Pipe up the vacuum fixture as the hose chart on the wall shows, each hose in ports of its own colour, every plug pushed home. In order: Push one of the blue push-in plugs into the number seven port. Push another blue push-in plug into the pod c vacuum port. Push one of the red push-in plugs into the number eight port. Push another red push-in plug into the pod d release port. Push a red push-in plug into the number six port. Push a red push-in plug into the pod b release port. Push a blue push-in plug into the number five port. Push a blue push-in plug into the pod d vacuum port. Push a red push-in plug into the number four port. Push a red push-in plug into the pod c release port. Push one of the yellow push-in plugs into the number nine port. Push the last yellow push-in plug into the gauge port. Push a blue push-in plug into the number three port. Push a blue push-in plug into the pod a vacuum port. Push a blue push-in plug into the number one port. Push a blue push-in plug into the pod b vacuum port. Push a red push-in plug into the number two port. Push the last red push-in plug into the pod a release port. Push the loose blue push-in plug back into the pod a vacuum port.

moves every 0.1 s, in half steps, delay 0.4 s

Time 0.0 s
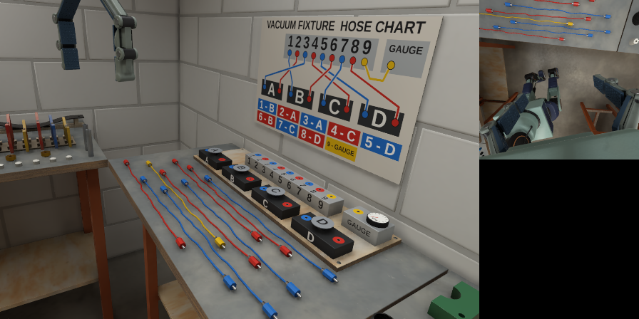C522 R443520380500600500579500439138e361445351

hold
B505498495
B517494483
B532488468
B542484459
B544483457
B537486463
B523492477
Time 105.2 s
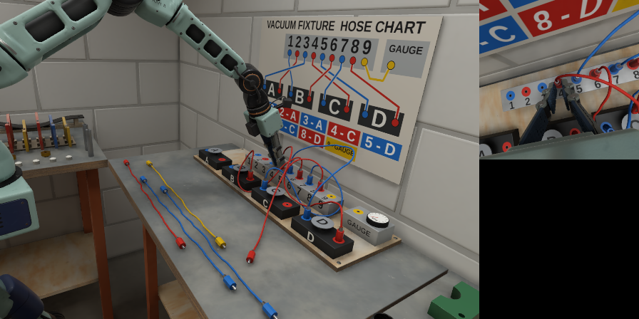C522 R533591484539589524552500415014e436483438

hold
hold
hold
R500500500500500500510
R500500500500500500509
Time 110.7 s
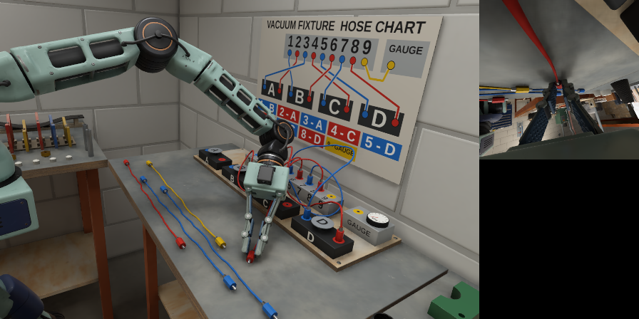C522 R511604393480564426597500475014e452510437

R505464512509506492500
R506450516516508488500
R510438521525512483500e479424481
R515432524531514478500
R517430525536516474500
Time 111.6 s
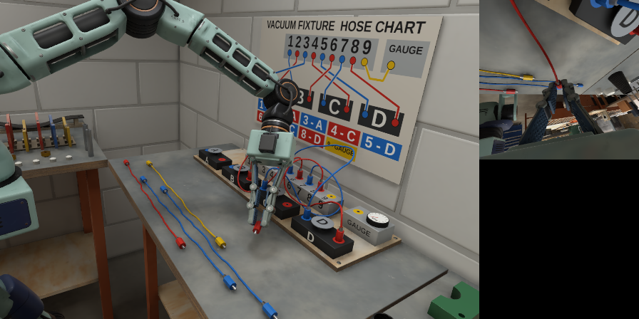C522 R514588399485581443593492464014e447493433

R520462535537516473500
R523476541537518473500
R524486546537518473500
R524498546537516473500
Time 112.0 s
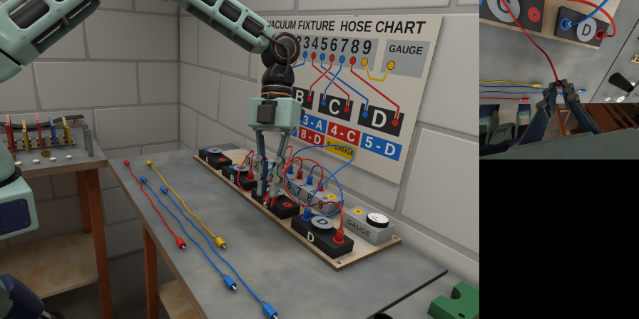C522 R518574405498595470584485449014e440474423

R522504544537516473500
R521514543537516473500
R518524540537516473500
R516534537537516473500
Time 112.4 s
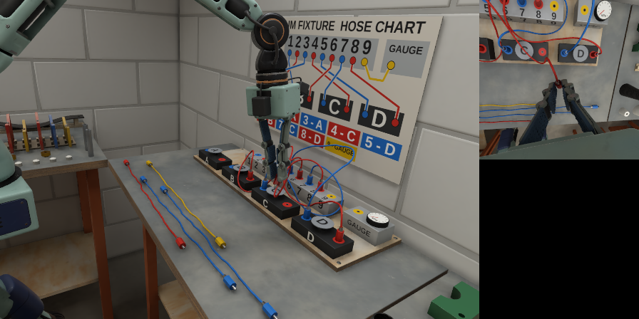C522 R523569415516599496573485434014e433464414

R515538532534514475500e523498432
R510536521524510482500e529506433
R505528512515506490500
R502530511510504494500
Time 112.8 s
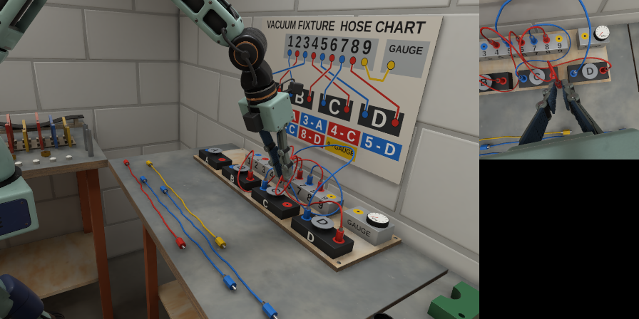C522 R527573424537591520562492422014e430459406

R504526510510504494500
R504522510509504495500
R505520506507502496500
R505522509506500495500
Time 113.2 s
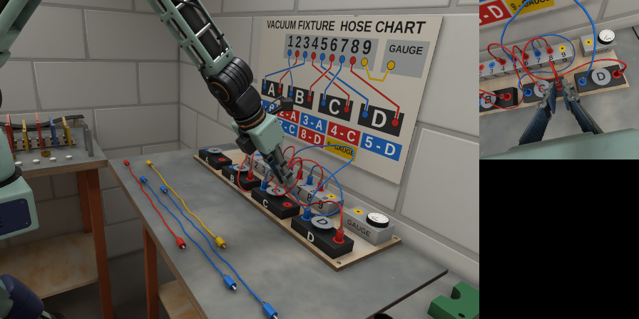C522 R529580429550581530555498416014e435459392

R504516505
R503506500
hold
hold
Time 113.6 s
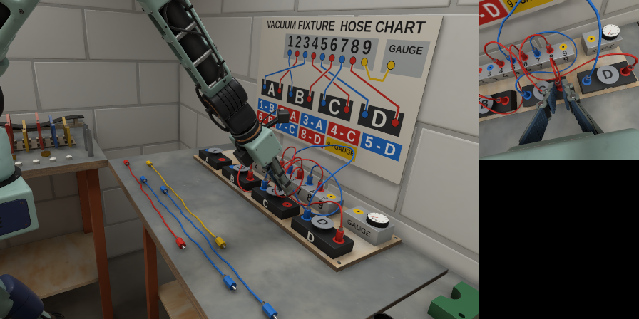C522 R530586431553578533553500415014e444467371

R500502500
hold
hold
R497508497502500496500
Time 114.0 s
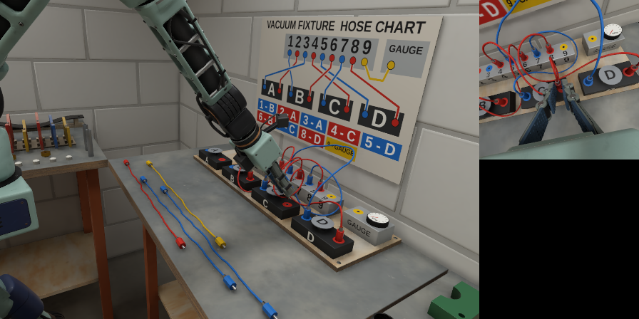C522 R530587431554577534553500415014e447472364

R496514495506500489500
R500510497509500486500
R502506499
R501512502
R500516500e509520492
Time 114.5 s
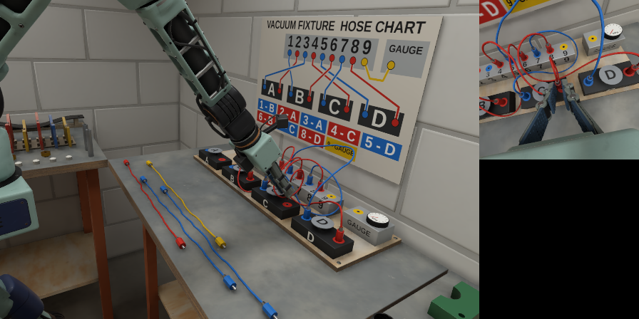C522 R530588431555576534553500415014e448474361

R499516498e508518491
R495516497498500501500e505512493
R495520494
R498526494498500504500
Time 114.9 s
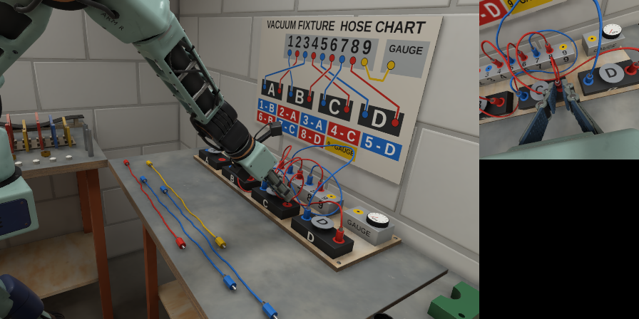C522 R530591431559571537553500415014e450484349

R499530496
R502532496498502507500
R503532497
R504526499
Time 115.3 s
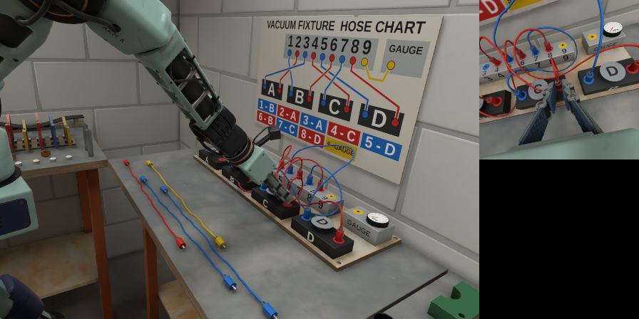C522 R530592430560571537553500415014e451487347

R503522497
R504522499
R506522500
R508520501
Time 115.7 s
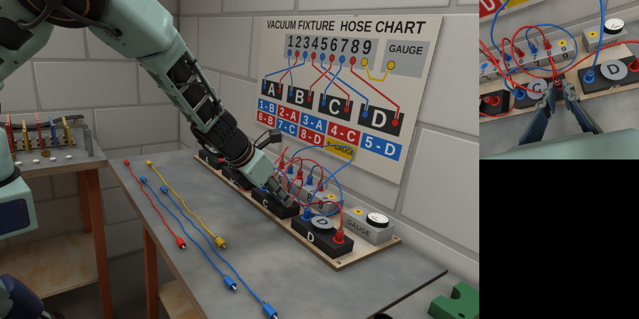C522 R530594430559571538553500415015e452488348

R507522499
R503524497
R502516496
R500504497497500503500
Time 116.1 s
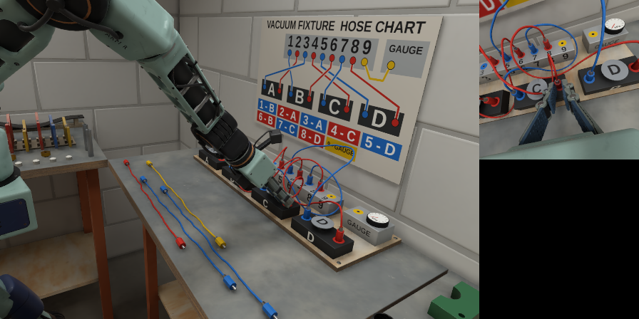C522 R530594431559571538553501415014e453489348

R499498498
R499492498500500500500
R497490500
hold
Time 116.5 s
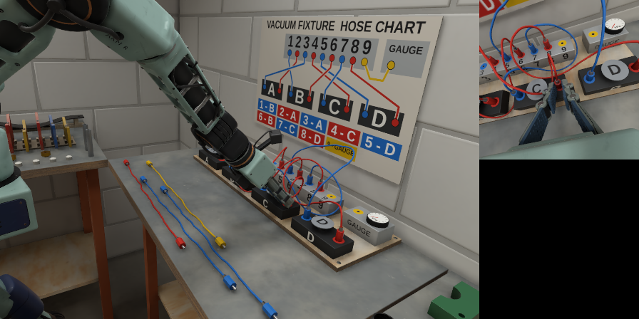C522 R530594431559571538553501415014e453488348

hold
R499498498499500498500
R499504496498500501500
R499512496
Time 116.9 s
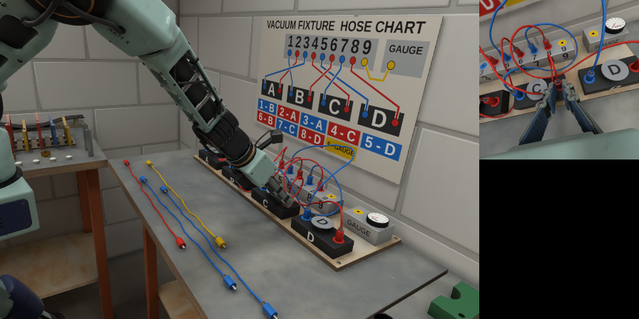C522 R530594431559572537553501415014e452487349

R499516496
R499510496e502506496
R499500498
R499498498500500500500
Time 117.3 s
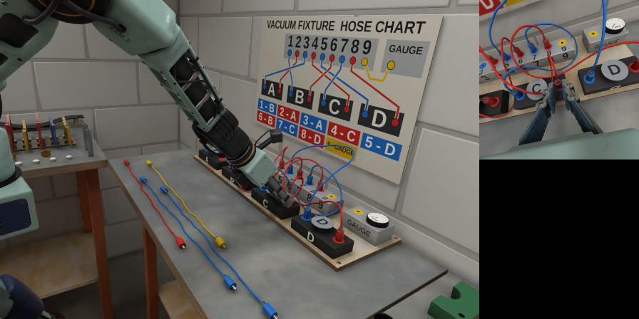C522 R530594431559572537553500415014e452486350

R497496500
hold
hold
R500500500
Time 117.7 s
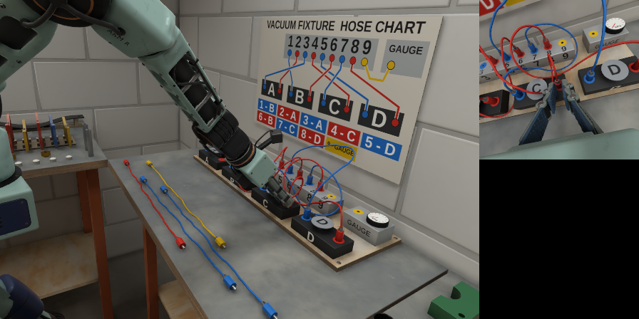C522 R530594431559572537553500415014e452487349

hold
hold
hold
R500500500500500500510
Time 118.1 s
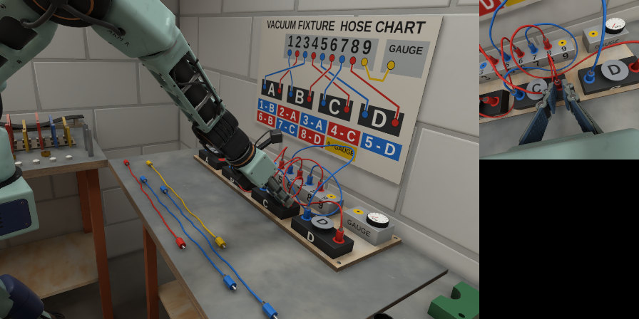C522 R530594431559572537553500415014e452487348

R500500500500500500509
hold
hold
R496498501
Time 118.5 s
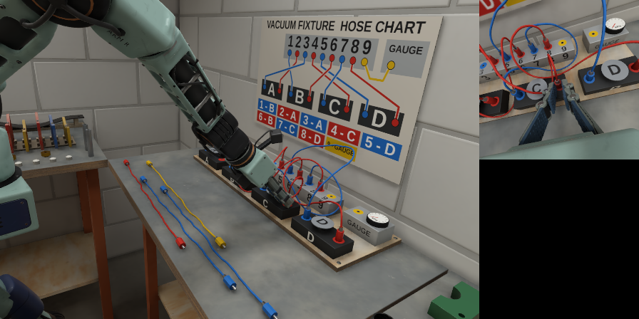C522 R530594431559572537553500415014e452488348

R493492498
R486484493
R478472487497498500500
R471464482491496502500
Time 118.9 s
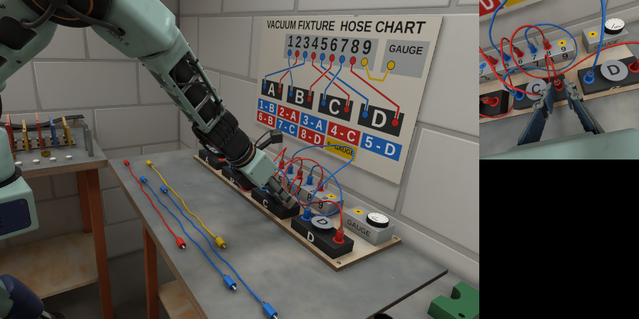C522 R530594430559572537553500415023e452487348

R467460481483490504500
R471466485478488506500
R484478490481492506500e461432584
R493488495487494503500e477460565
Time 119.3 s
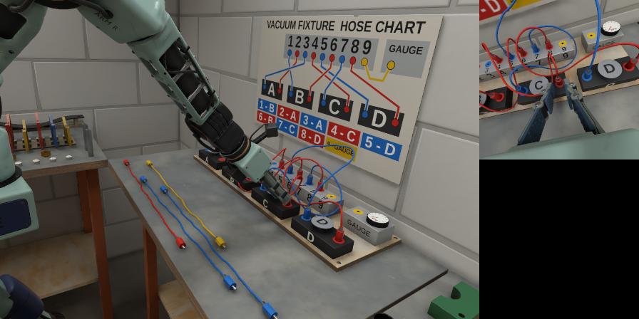C522 R527590428559572537554499416023e449483348

R495500497490494504500e483470565
R490504498488494505500
R494496500487494503500
R499494498489494502500
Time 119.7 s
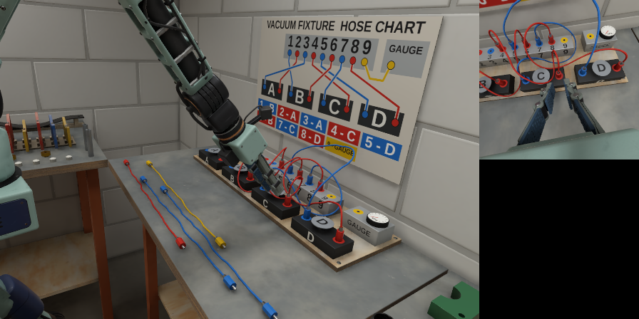C522 R521584426554579530560490420023e439466362

R496500498490496501500
R496496495489496502500e472488593
R493490492483492504500
R487490498474486504500
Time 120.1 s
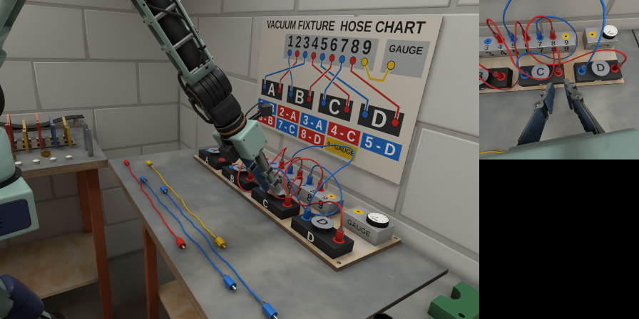C522 R520583425550582527564485425023e435459379

R482500492468484506500
R481508485463482509500
R477512486455478510500
R475514487451476511500
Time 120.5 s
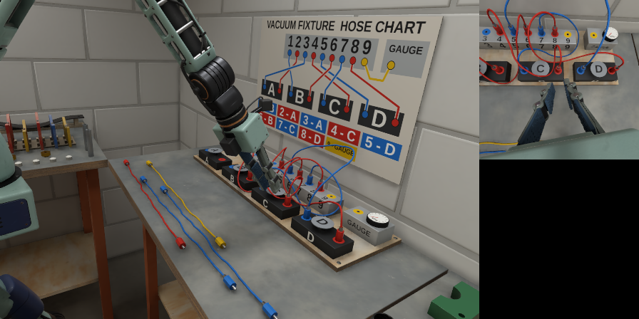C522 R519582425547586521569479431023e429456399

R475514487451476511500
R474516485451476511500
R474516485451476511500
R473516484454476511500
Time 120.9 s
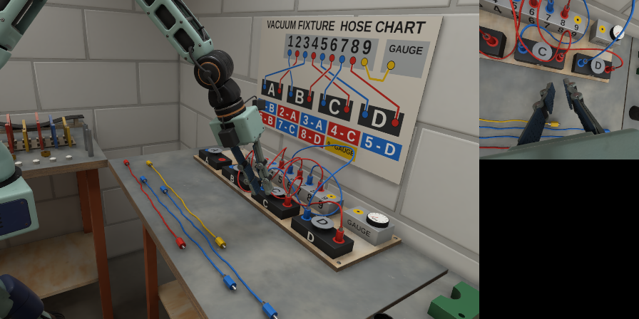C522 R514583422540592502580466450023e422459420

R474518485454476511500
R473518487454476511500
R471518488454476511500
R471516485455476510500
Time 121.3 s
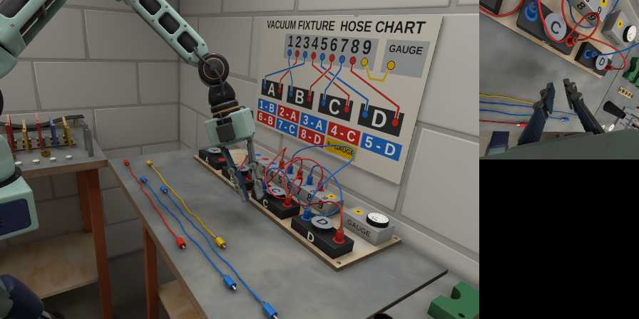C522 R508586419534591475590461480023e415468439

R473516484455476510500
R473518484454478511500
R473518487455478510500
R471518485455476510500
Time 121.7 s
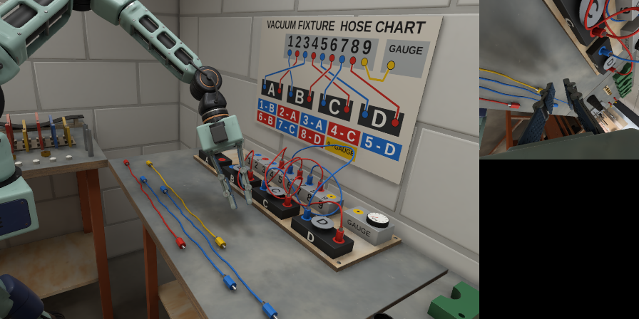C522 R502589416534581452594467510023e408480453

R470518484458478510500
R471518482463482509500
R473516484471484506500
R478512487481490506500
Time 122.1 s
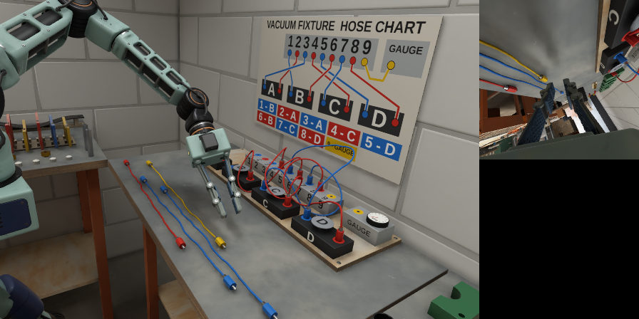C522 R496593412539564433592482536023e400495465

R485508489490496504500
R492504494
hold
hold
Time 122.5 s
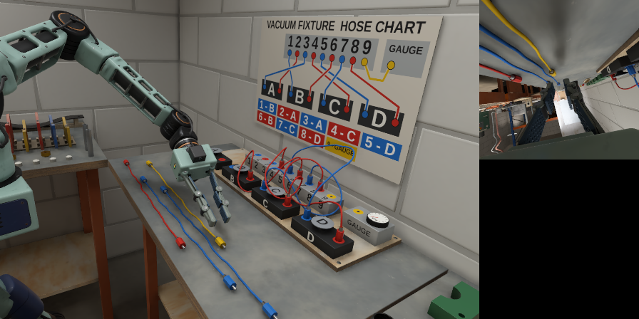C522 R490596409545548425586499551023e390509471

hold
R503508495
R508514491
R511522485
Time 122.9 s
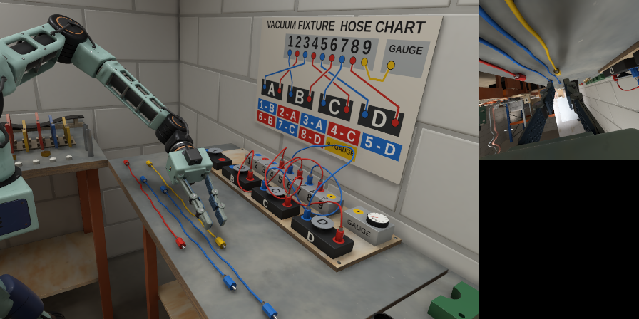C522 R489597408545546424586501551023e388512472

R511526485502498499500
R508524488
R505518493
R502514496
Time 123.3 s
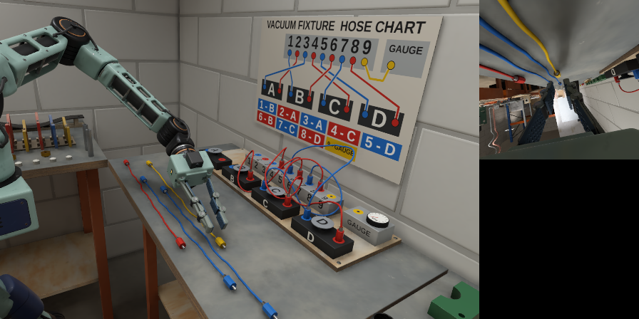C522 R490599406545547424586501551023e389513472

R500510497
R502504499
R502504499
hold
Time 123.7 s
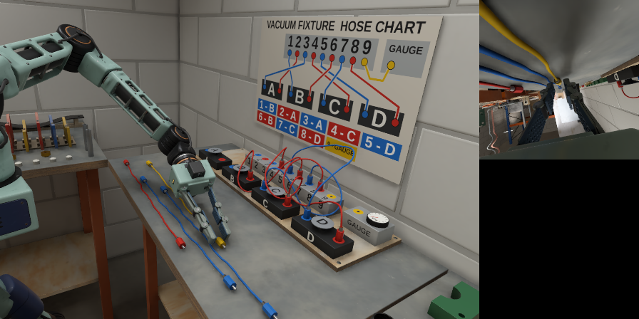C522 R492604404546547424585500552023e392517473

R502504499500500500477
hold
hold
hold
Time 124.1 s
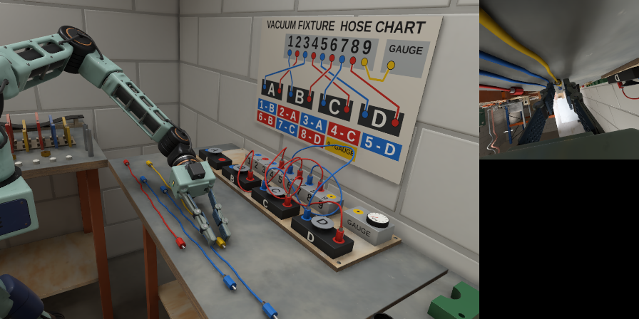C522 R492604404546546424586500552023e392518473

hold
hold
R501494504503500500500
R499484508504502499500
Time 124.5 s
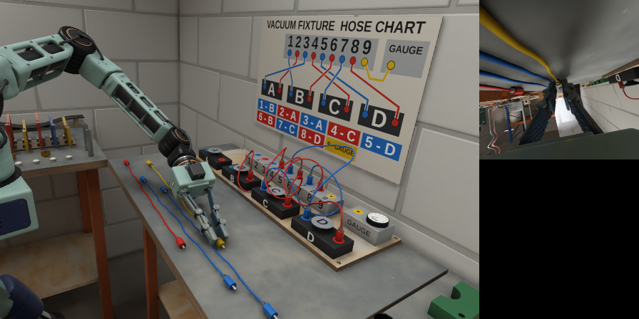C522 R491604403545546424586501551014e392518473

R498468510509506498500e496464493
R500454516516512497500e504444486
R514448522526520493500
R531448526533524492500
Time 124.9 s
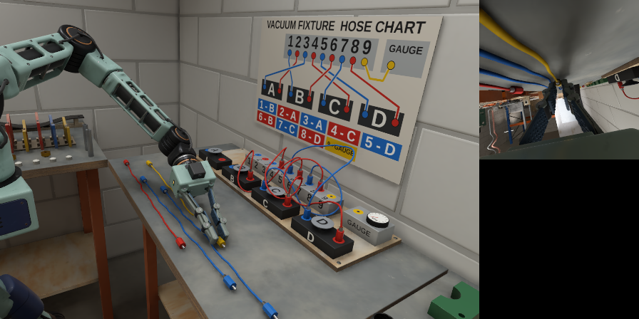C522 R492603404545547424586500551014e392517473

R546454529537526491500
R557456530539528490500
R562460528539530490500
R562462528539528490500
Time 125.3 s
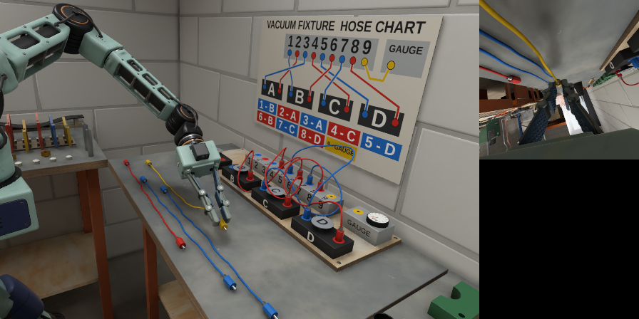C522 R493594408539557428591489541014e394505469

R560464527539526490500
R560462527540528491500
R559464525540528491500e552470453
R561464524539526490500
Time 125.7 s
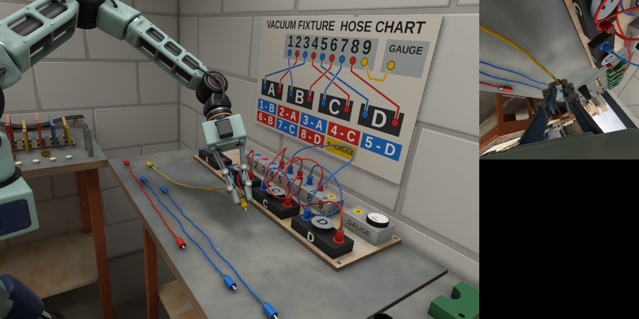C522 R506584415529574439596474514014e408490460

R559464525540526489500
R558466524539528490500
R558470524539528490500
R556474525539528490500
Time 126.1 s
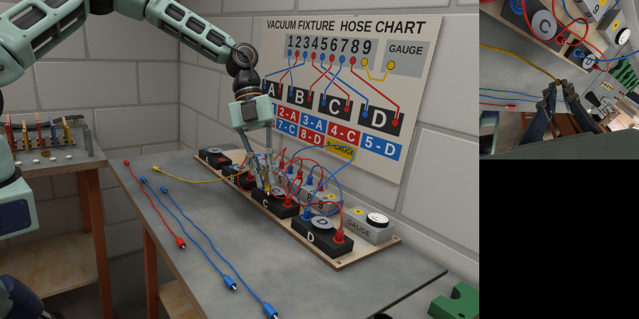C522 R519576420523588458593468485014e420482449

R557478522540528489500
R558486524540526489500
R559494525539526490500e533506468
R556500525539528490500e532510472
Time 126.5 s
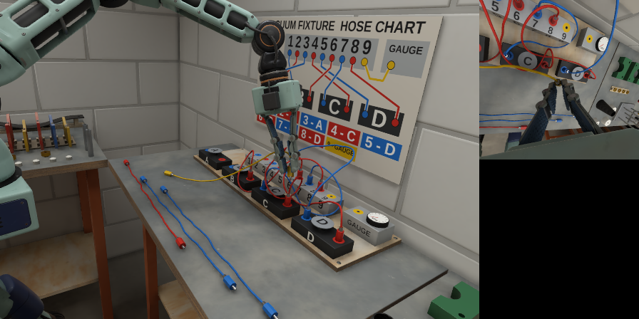C522 R532569426524595480585470456014e430478439

R555506527539528490500e530508471
R555508524538526488500e530510474
R548516522532522491500e526512478
R538526520526518493500
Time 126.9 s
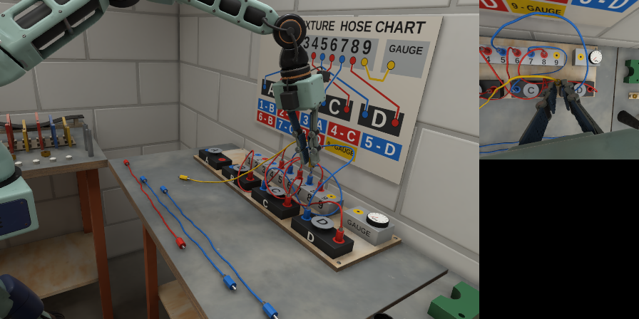C522 R545566431529596503571481432014e438478430

R526542515516512494500
R516556510507506496500
R507560505
R500556500
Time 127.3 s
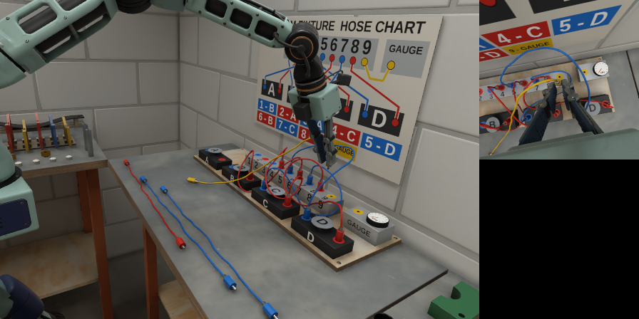C522 R556568436537591521556496417014e445481425

R499540498
R500526500
R498514501
R498504501
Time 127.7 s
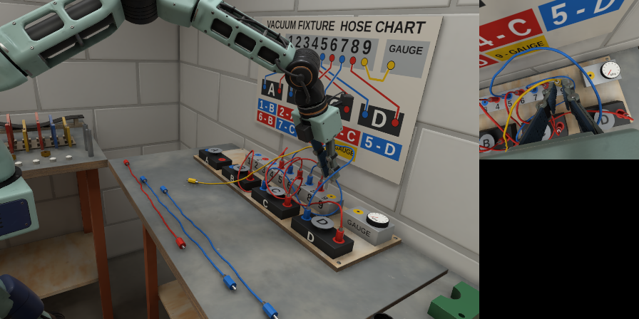C522 R559580438540589524552500415014e449486424

hold
hold
R499510498501500502500
R502518499
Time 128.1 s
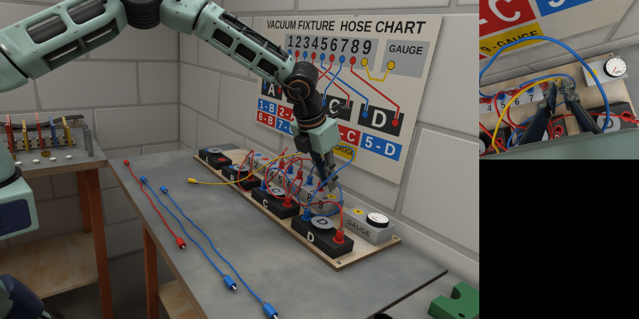C522 R559585438540589524552500415014e451488424

R507514502
R511504506
R508500503
R503502500
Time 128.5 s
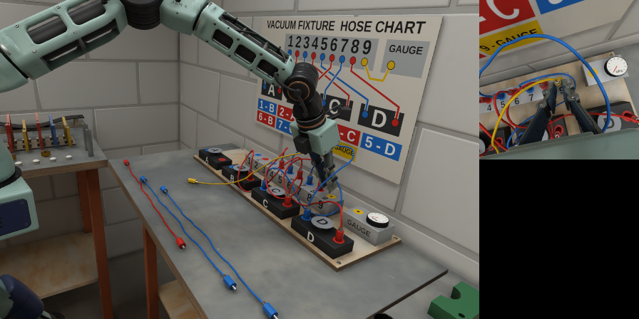C522 R559586438539589524552500415014e451488423

R502508499
R500516500
R500520503500498503500
R498526504e507520508
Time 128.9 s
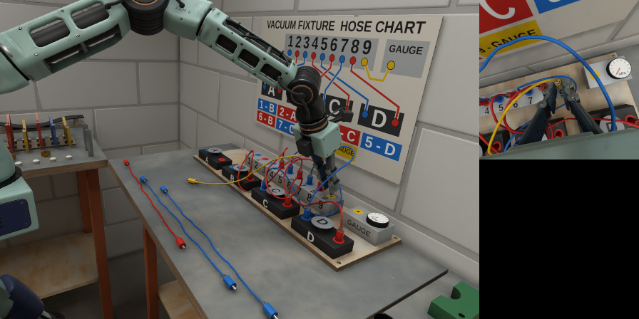C522 R560587439539589524552500415014e452491423

R497534505498500504500
R494538505
R494534505
hold
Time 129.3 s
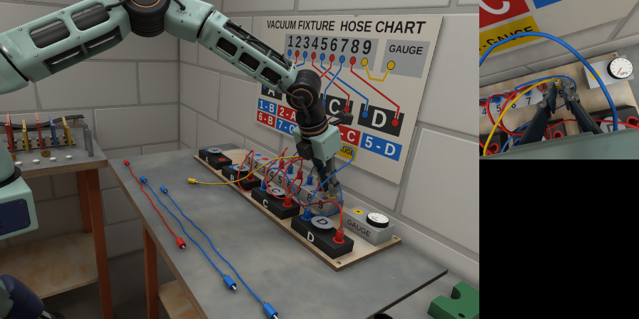C522 R561589439539589525553501415014e453492423

R495516504
R497506503498498504500
R497500500500498503500
R499496498500500500500
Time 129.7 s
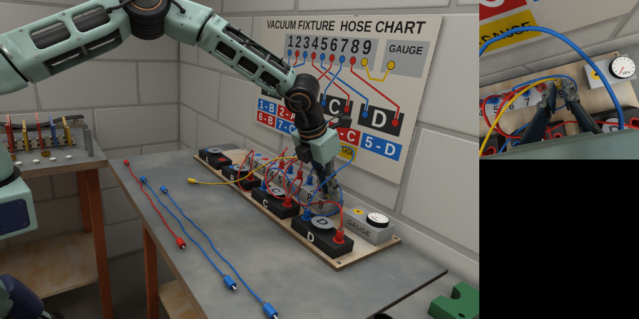C522 R561591439540588525552500415014e453493424

R500494500
hold
hold
R500500500
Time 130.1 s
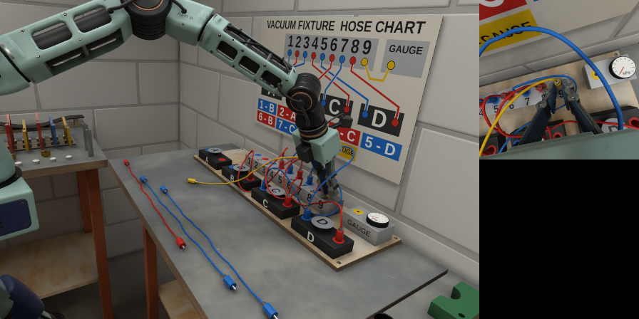C522 R561591439539589525552500415014e453493424

hold
hold
hold
R499500498500500500510
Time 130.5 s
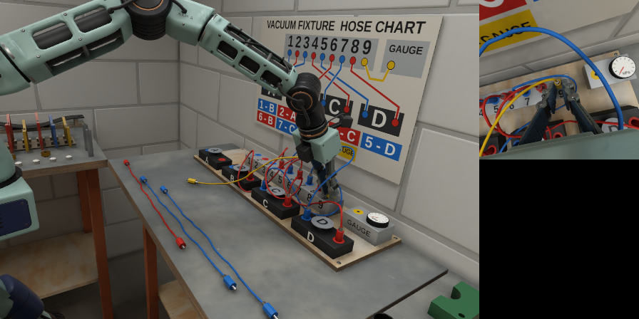C522 R561591439539589524552500415014e453493424

R500500500500500500509
hold
R500500500
R496496498
R493482495
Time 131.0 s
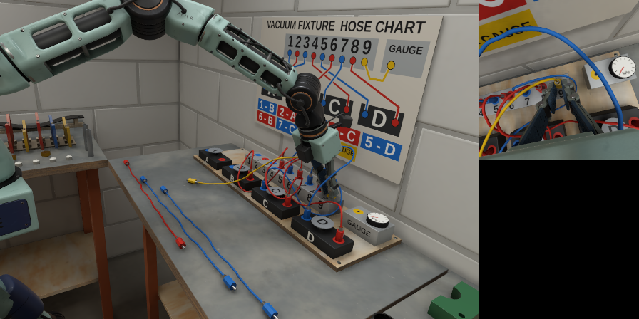C522 R561591439539589524552500415014e453493424

R485468495
R475456495
R467446502
R460440509
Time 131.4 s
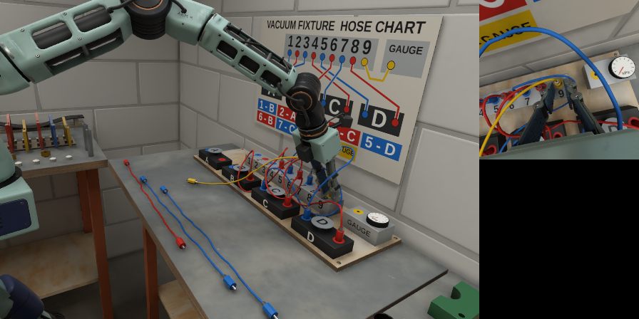C522 R560590439539589524552500415023e453492424

R456434507
R455426497
R458424491e451450495
R468438491e460464497
